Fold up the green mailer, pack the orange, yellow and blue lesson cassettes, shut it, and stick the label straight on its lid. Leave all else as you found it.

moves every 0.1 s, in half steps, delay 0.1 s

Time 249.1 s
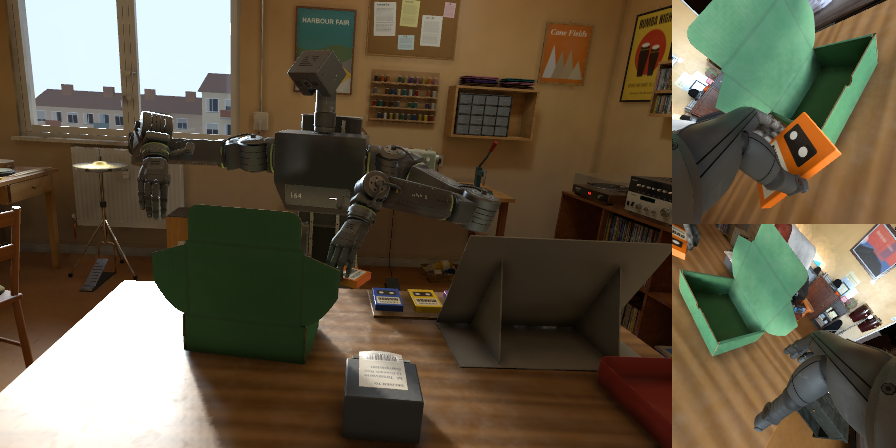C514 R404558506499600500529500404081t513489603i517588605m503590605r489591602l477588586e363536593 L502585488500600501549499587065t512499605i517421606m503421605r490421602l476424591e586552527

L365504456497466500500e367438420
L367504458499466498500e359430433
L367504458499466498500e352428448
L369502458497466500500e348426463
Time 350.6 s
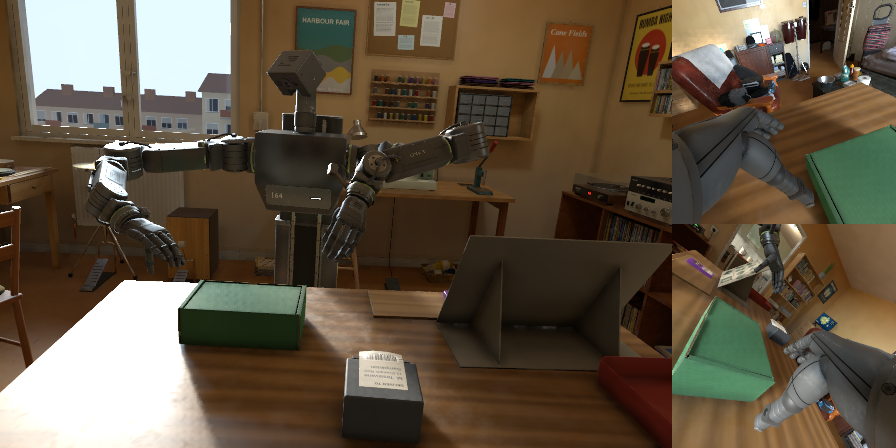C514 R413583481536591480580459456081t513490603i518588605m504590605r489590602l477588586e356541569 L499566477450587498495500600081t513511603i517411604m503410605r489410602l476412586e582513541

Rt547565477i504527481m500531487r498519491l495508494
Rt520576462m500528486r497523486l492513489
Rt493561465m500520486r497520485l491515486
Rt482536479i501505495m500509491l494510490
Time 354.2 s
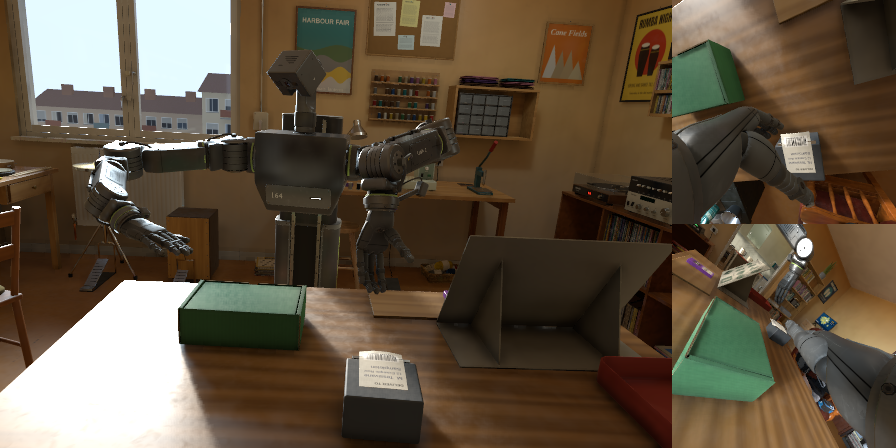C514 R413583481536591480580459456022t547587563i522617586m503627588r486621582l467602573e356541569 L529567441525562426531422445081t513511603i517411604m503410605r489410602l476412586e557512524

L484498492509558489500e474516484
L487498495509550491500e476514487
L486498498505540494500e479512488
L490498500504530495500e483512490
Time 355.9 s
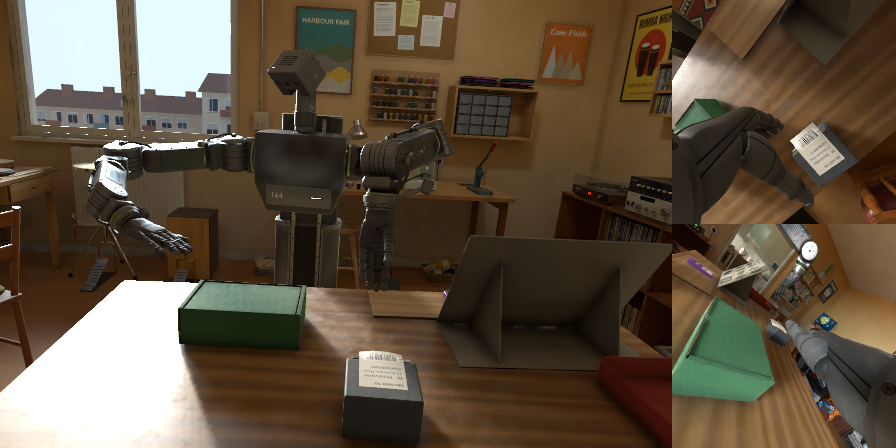C514 R413583481536591480580459456023t547587563i522618584m503627588r486621582l467603572e356541569 L525566438495567426496426433081t513511603i517411604m503410605r489410602l476412586e554513523

Rl500501499 L497510502t500495501i500510501m500506500r500506500l500504502
L497522500t500489501i500515501m500512500r500511500l500508504
Rl500501499 L498534497499500498500t500489501i500515501m500513500r500511500l500508504
Ri500500499l500501498 L498542494t499487500i500513500m500512500r500511500l500506503
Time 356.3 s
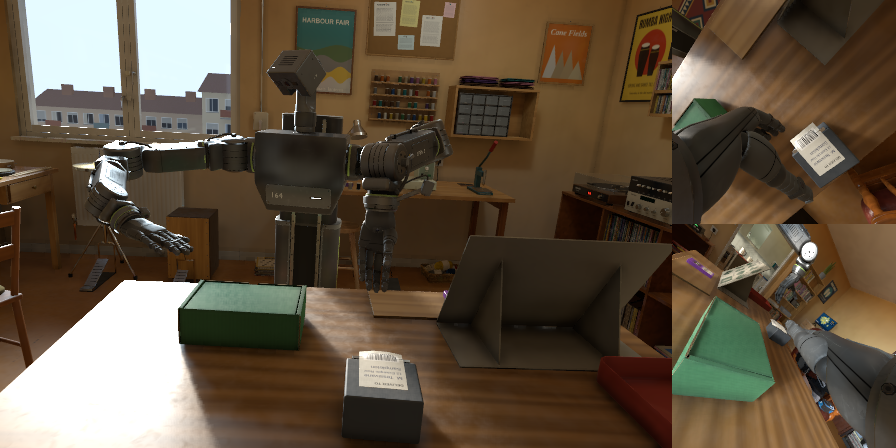C514 R413583481536591480580459456024t547587563i522618584m503628588r486621582l466603572e356541569 L525568438495567426496426433070t513503605i517423605m503419605r489418602l476418589e554515522

L498546494t499488500i500512500m500512500r500511500l501508502
Rm500502497 L498550494t500488500i500505500m500512500r500511500l501511502
Ri500503496l500501499 L497548495t500494500i500505500m500505500r500511500l500507501
L497546495t500496500m500505500r500505500l500505500
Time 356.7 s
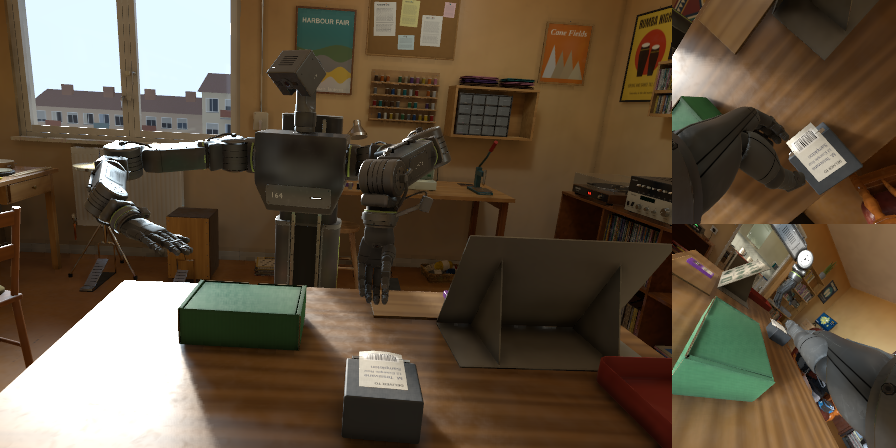C514 R413583481536591480580459456023t547587563i522617586m503627588r486621582l467603573e356541569 L525576436496567426496426433043t513489605i517434605m503433605r489431602l477429592e552519520

Rl500501499 L498542497t500497500m500503500r500504500l500504500
Rm500502497l500501498 L499538498t500497500l500504500
L499534498t500496500i500502500m500501500
L500528500t500499500i501500500e481522491
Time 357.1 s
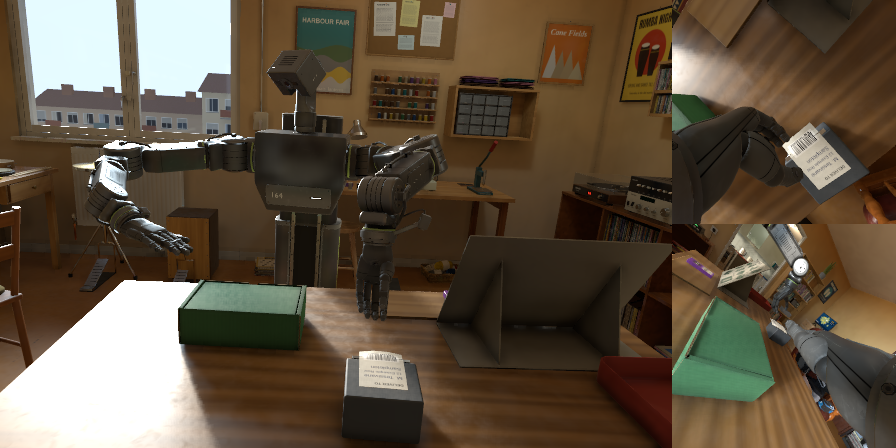C514 R413583481536591480580459456023t547587563i522618585m503627588r486621582l467603572e356541569 L525583435496567426496426433036t513486605i517437605m503436605r489436603l477434592e551523519

Rl500501499 L498518501t500499500
Li500499500
hold
Rl499501498
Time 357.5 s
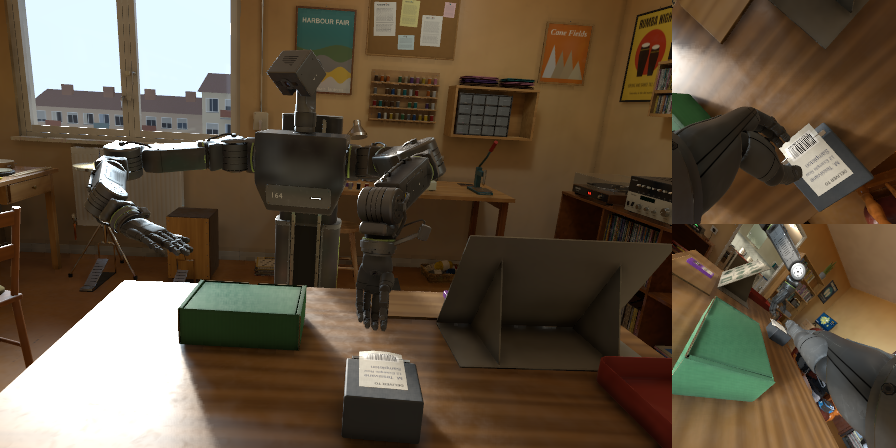C514 R413583480536591480580459456023t547587563i522618585m503627588r486621582l467603572e356541569 L525586434496567426496426433035t513484605i518437605m503437605r489436603l477434592e550524519

hold
hold
Rl500501499 L500530507
Rl500501499 L501558509
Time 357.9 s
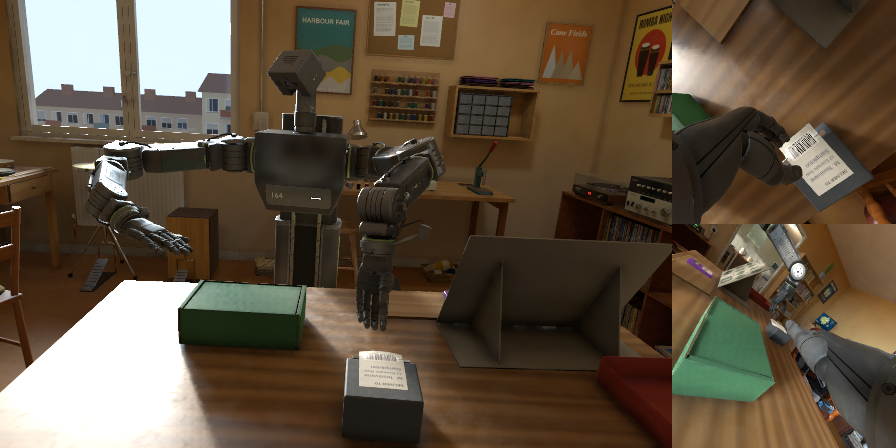C514 R413583481536591480580459456023t547587563i522618585m503627588r486621582l466603572e356541569 L525586434496567426496426433035t513484605i518437605m503437605r489436603l477434592e550524519

L503576508
Rl500501499 L502570503
L499548496498500501500
L496526488
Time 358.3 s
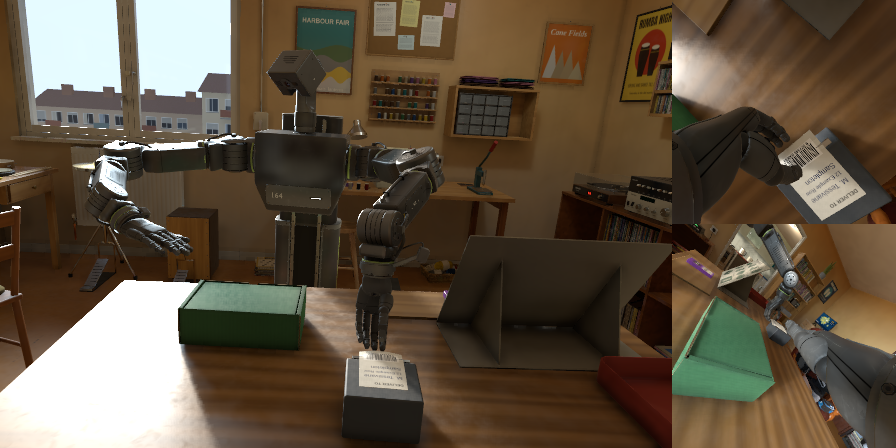C514 R414583480536591480580459456023t547587563i522618585m503627588r486621582l466604571e356541569 L525598434496567426496426433035t513484605i518437605m503437605r489436603l477434592e550531518

L496510481
L497502478t500497500i500503500m500503500r500503500l500502500
L498498487i500501500m500501500l500503500
L498492497t501492499i500503500m500502500r500505500l500505500
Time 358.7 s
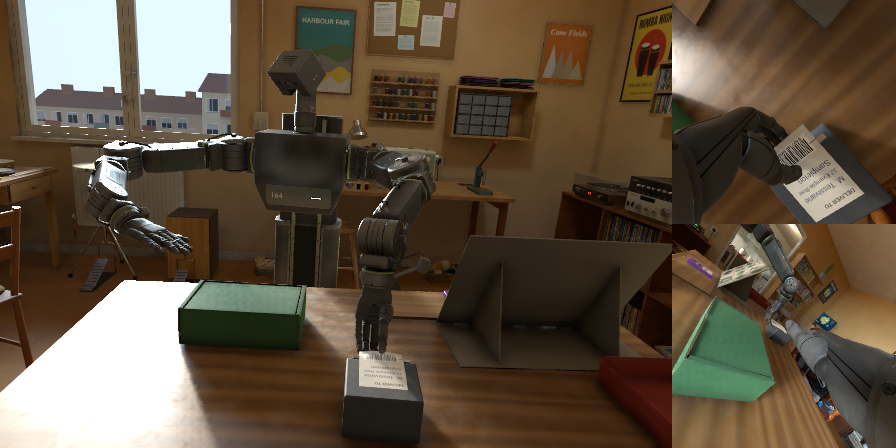C514 R413583481536591480580459456023t547587563i522618584m503627588r486621582l466604571e356541569 L525599430495567426496426433033t513483605i518438605m503438605r489438603l477435592e545534516

L499492508t500496500i500504500m500504500l500499500
L498492511i500502500m500501500r500505500l500499500
L499494513t500494499i500504500m500502500l500499500
L499494513m500502500r500504500
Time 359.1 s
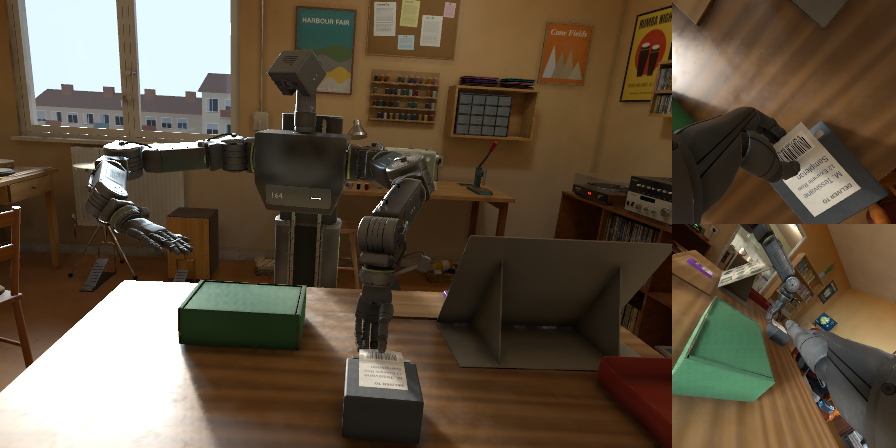C514 R413583481536591480580459456023t547587563i522618584m503627588r486621582l466604571e356541569 L525598430495567426496425434025t513478604i518441605m503440605r489443603l477435592e544534516

L499494513t500493498i500504499m500503499r500503500
L498494511t500499501i500504500m500504500r500505500l500504500
Ri500500499 L498494511i500504500m500504500r500506500
L498496511t500500501r500506500l500504500
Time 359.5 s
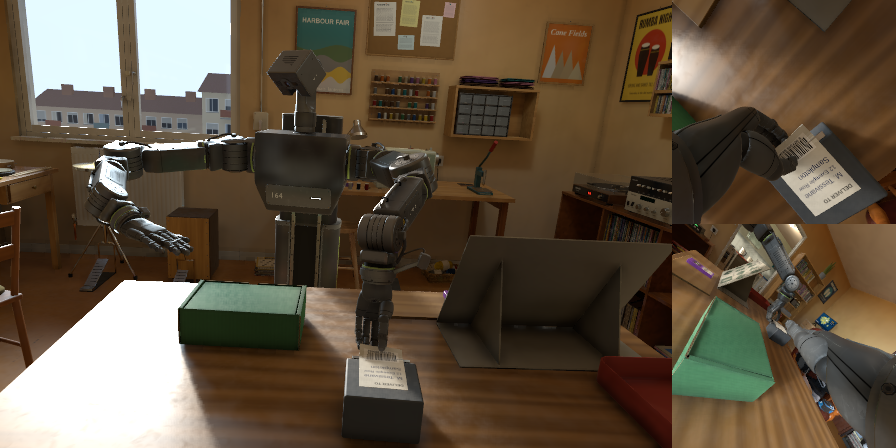C514 R413583481536591480580459456023t547587563i522619584m503627588r486621582l466604571e356541569 L525597430495566425496425434015t513473604i518446605m503444605r489448603l477437592e546533517

L498498511t500497500i500504500m500504500r500506500l500504500
Ri501503496 L500500510t500496500i500504500m500504500r500506499l500505500
L500500510t500496500i500504500m500504500r500506499l500505500
Lt500496500i500505500m500504500l500505500
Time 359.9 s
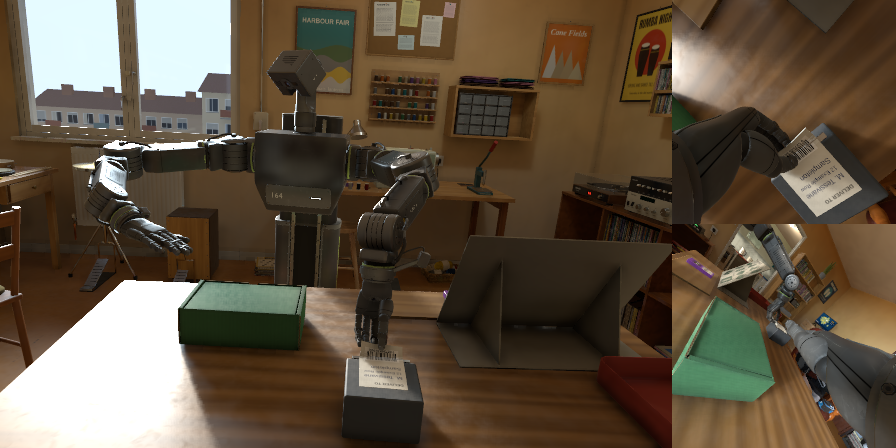C514 R413583481536591480580459456023t547587563i522617586m503627588r486621582l466604571e356541569 L525597431495567425496425434009t513471604i518450605m503448605r489455602l477443592e547532517

Ri500503496 Lt500496500i500505500m500504500r500502500l500505500
Lt500496500i500505500m500505500l500506500
Lt499496500i500505500m500505500l500506500
Lt499500500m500505500l500506500
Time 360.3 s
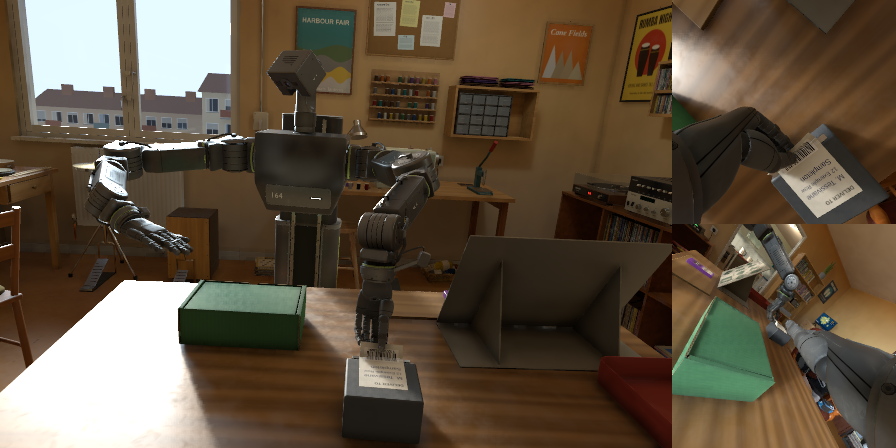C514 R413583481536591480580459456023t547587563i522618585m503627588r486621582l466604571e356541569 L525597431495567426496425434000t513467605i518455606m503454605r489458602l476449592e548532517

Lt500498499i500502499m500499500r500502500l500507500
Lt501493497i500504498m500500499r500503500l501507500
Lt501488496i500504498m500500499
L496498505
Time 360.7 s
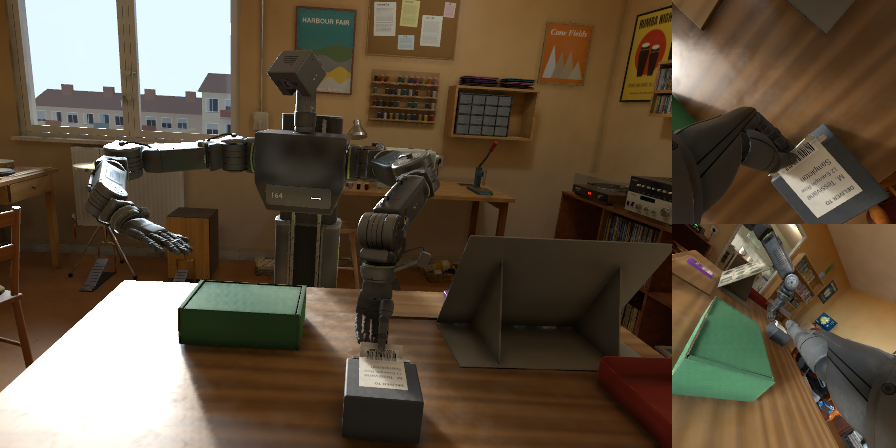C514 R413583481536591480580459456023t547587563i522618585m503627588r486621582l466604571e356541569 L525597432495567426496425434000t513467605i518458605m503455605r489460602l476457592e548532517

L497486502t501488496i499504498m500502499r500501500l500502499
L497474500t501489497e478498493
L497456495m500501500
L497442492
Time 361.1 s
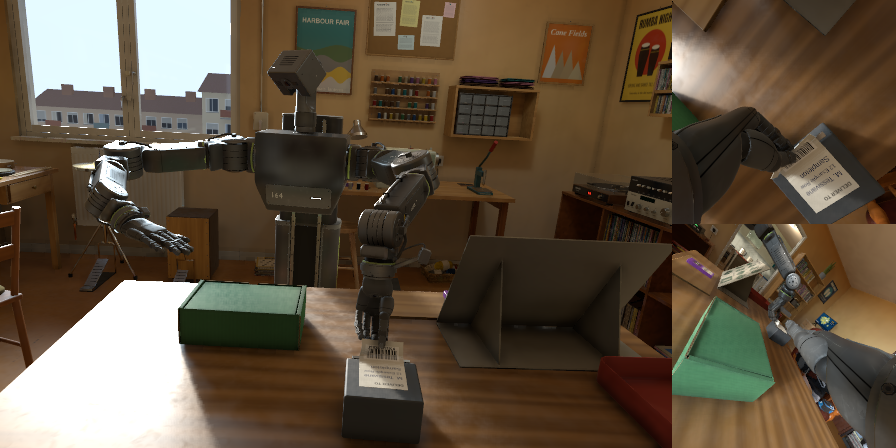C514 R414583481536591480580459456023t547587563i522618584m503627588r486621582l466604571e356541569 L525595431495567426496426433000t513466605i517458605m503456604r489461602l477460591e547531517

L497432492497500500500
L497420500
L498418504494500499500
L498418511494500499500
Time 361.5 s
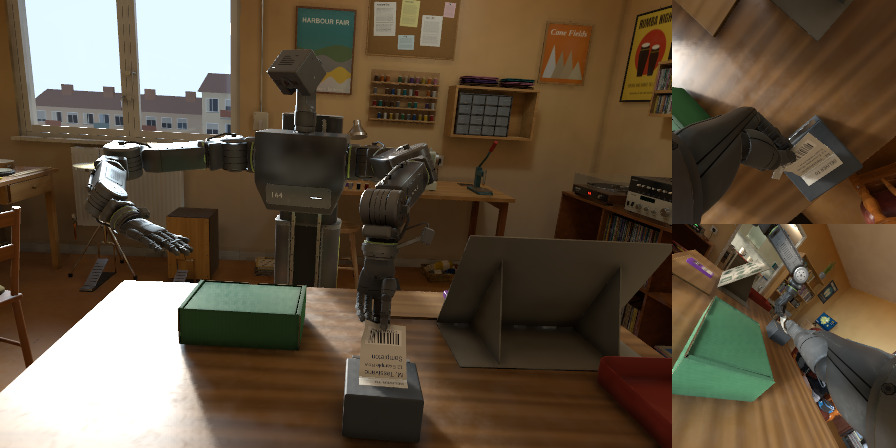C514 R413583480536591480580459456024t547587563i522618584m503628588r486621582l466604571e356541569 L525584428495566425496425434000t513465605i517457606m503455605r489461602l477460591e545527517

L500422520e509464509
L501428529e517460513
Rm500501498 L502434538e522460517
L501440539
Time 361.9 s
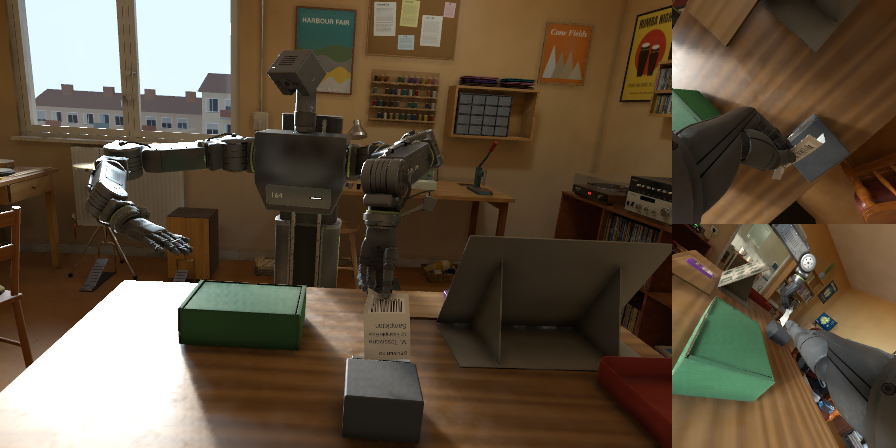C514 R413583480536591481580459456024t547587563i522618584m503628588r486621582l466604571e356541569 L525569432495564423496423436000t513465605i517457606m503455605r489461602l477460591e550517520

Ri500500499m500502497 L500460532
Rm500502497 L498480518
Ri500500499
Ri500503496
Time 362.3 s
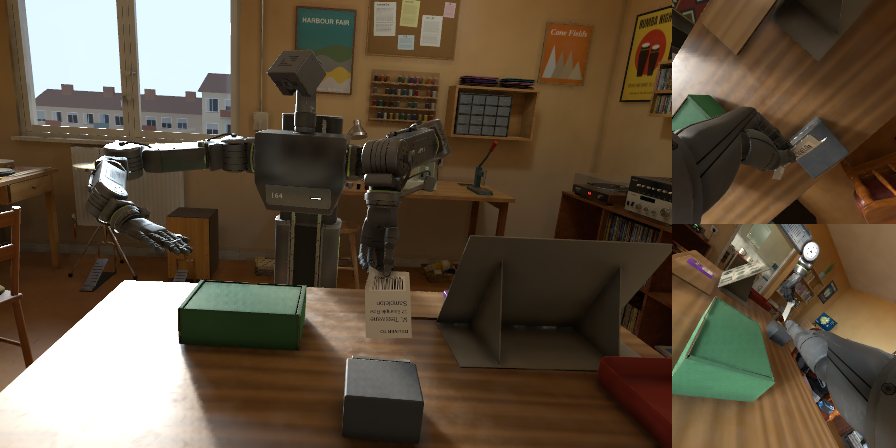C514 R413583481536591480580459456022t547587563i522616586m503626589r486621582l466604571e356541569 L525564435495564423496423436000t513465605i517457606m503455605r489461602l477460591e553513522

hold
hold
L477500519
Ri501503496 L450500533501500502500
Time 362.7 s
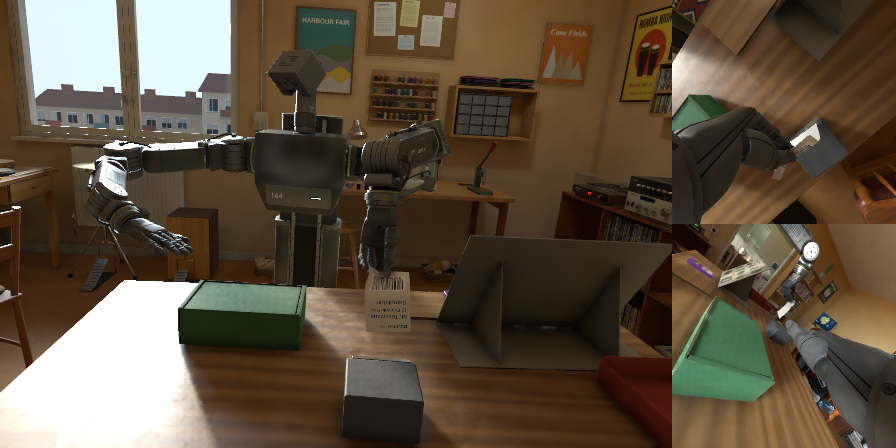C514 R413583481536591480580459456023t547587563i522618585m503626589r486621582l466604571e356541569 L525564435496564424496423436000t513465605i517457606m503455605r489461602l477460591e553513522

L422498549504500502500
L406498557e475488496
L398498563507500503500e467484494
L394498566507500503500e462484495
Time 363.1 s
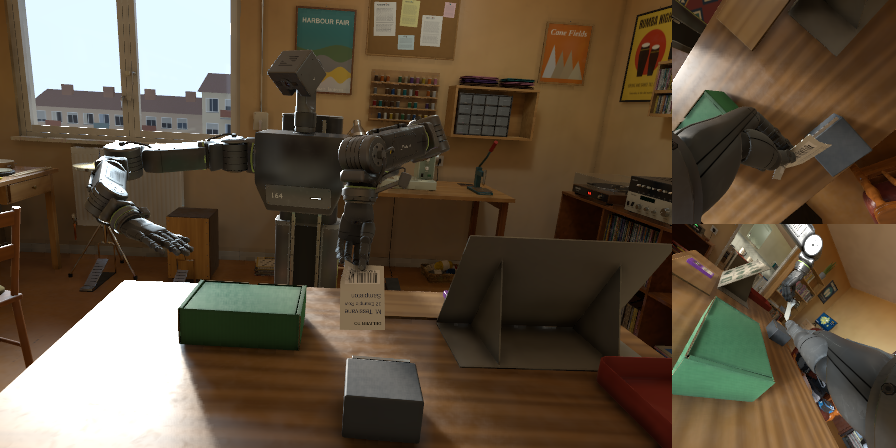C514 R413583481536591480580459456023t547587563i522618584m503626589r486621582l466604571e356541569 L511564443495566425497424435000t513465605i517457606m503455605r489461602l477460591e551510523

L393500567507502503500e458488493
L394500566507502503500
L394500566507502503500
L394498566507502503500
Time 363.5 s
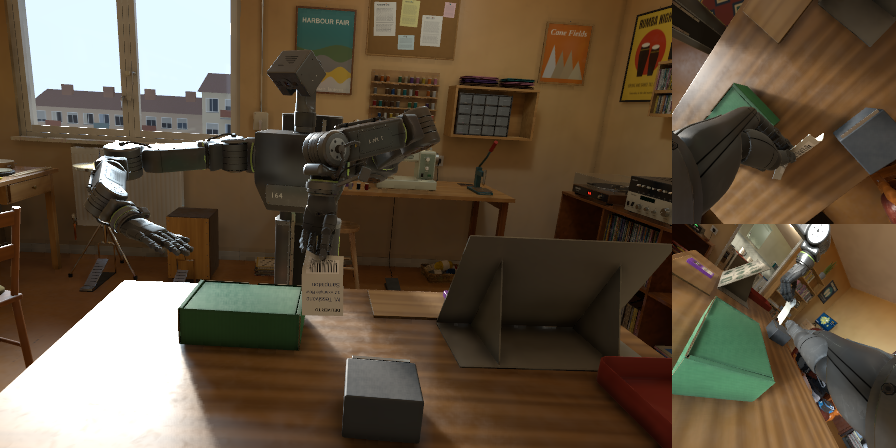C514 R413583481536591480580459456023t547587563i522618584m503626589r486621582l466604571e356541569 L495564453494568427497427432000t513465605i517457606m503455605r489461602l477460591e546507522

L394498566507502503500e439484497
L394500566507500503500e431478500
L394498566507500503500m500503498e428480502
Ri500502497 L393500567e431492500
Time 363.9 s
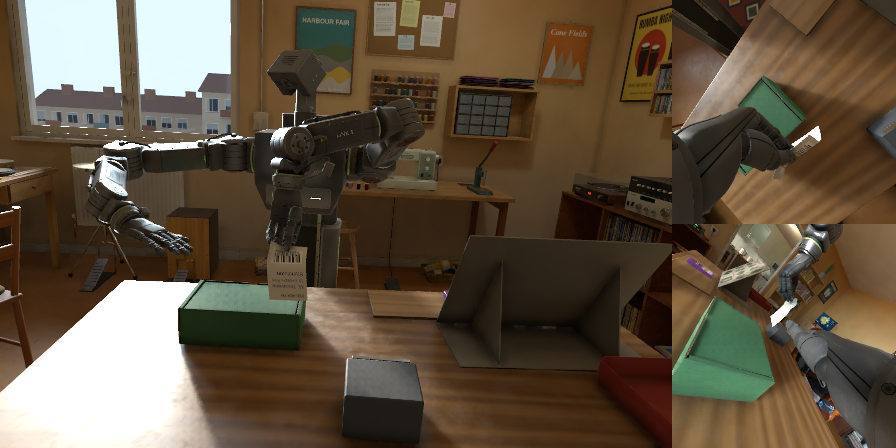C514 R413583481536591480580459456023t547587563i522618584m503626589r486621582l466604571e356541569 L476563465493571430498429429000t513465605i517457606m503455605r489461602l477460591e533502522

Ri499500500 L394500566506502501500e431502500
Ri500499500 L398500563507502503500e431506500
L406504557
L420510550504500502500
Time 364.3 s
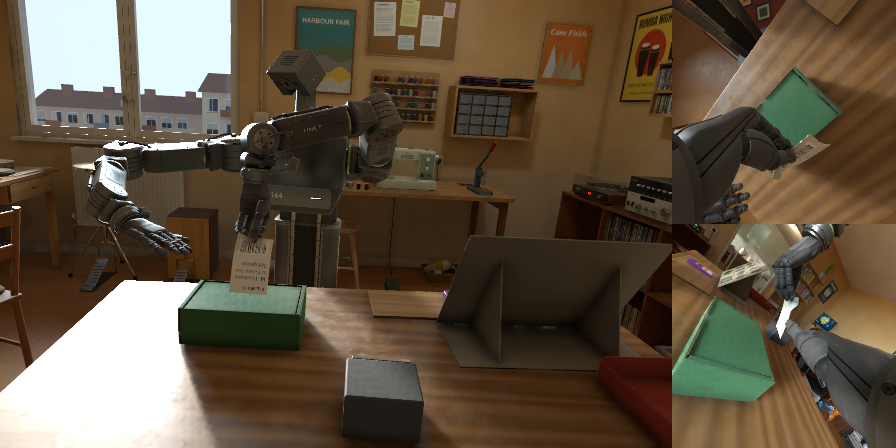C514 R413583481536591480580459456022t547587563i522617586m503627589r486621582l466604571e356541569 L460563474492573432498432427000t513465605i517457606m503455605r489461602l477460591e524502523

Ri501504495 L446522534
L471532518501500502500
L490528507501502502500
hold
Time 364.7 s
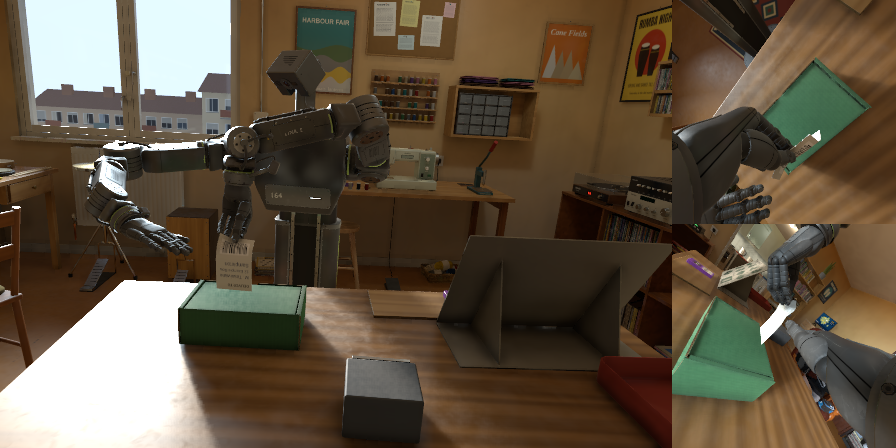C514 R413583481536591480580459456023t547587563i522617585m503627589r486621582l466604571e356541569 L452567479492574433499432426000t513465605i517457606m503455605r489461602l477460591e516503523

Ri500503496
hold
L498502504
hold
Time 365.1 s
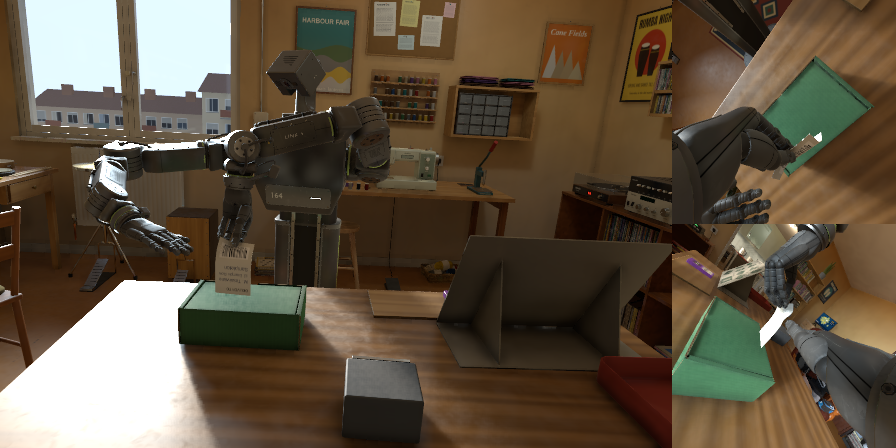C514 R413583481536591480580459456023t547587563i522618585m503627589r486621582l466604571e356541569 L452568479491574433499433426000t513465605i517457606m503455605r489461602l477460591e517504523

hold
hold
L498502501
hold
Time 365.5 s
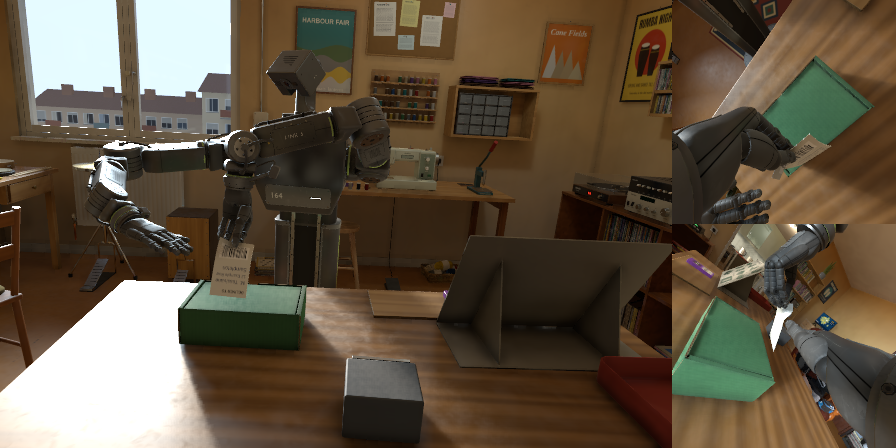C514 R413583481536591480580459456023t547587563i522618584m503627588r486621582l466604571e356541569 L452568479491574433499433426000t513465605i517457606m503455605r489461602l477460591e517504523

hold
hold
L498514504500492500500
Ri500499500 L497526502500486500500t502490496m500502499e490512497
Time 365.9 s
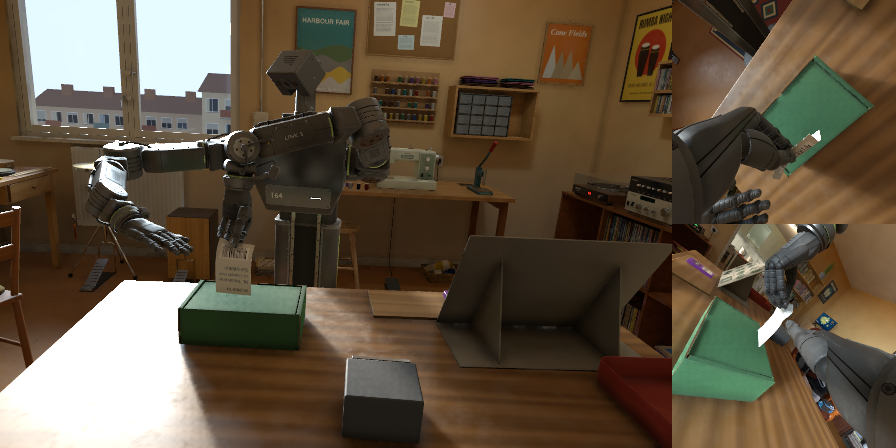C514 R413583481536591480580459456023t547587563i522618584m503627588r486621582l466604571e356541569 L452569479491574433499433426000t513465605i517457606m503455605r489461602l477460591e516505523

L498536504500486500500
Ri500503497 L498538504500490500500
L497536507
L499534508497498500500
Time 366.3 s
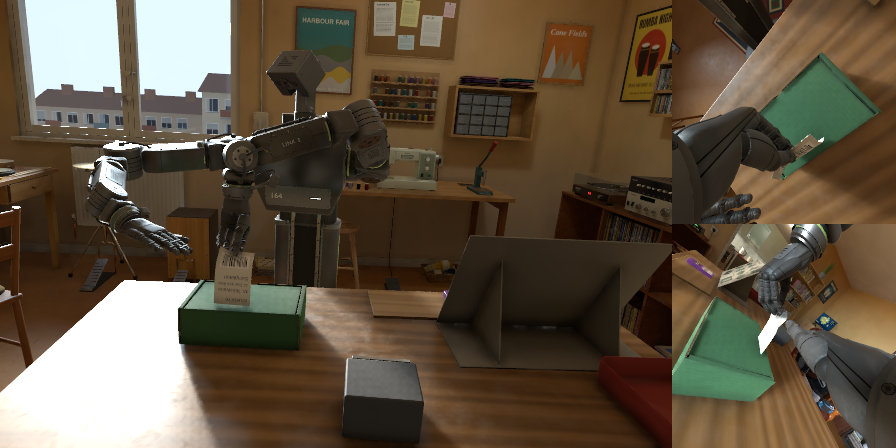C514 R413583481536591480580459456023t547587563i522618585m503627588r486621582l466604571e356541569 L452574479496574433504433426000t513465605i517457606m503455605r489461602l477460591e515506522

Ri500500499 L500536520492500499500
Ri500500499 L499542533484502499500e513514491
Rm500502497 L500550549480504500500e521520488
R502504503i500499500 L500556559477504499500e522534482
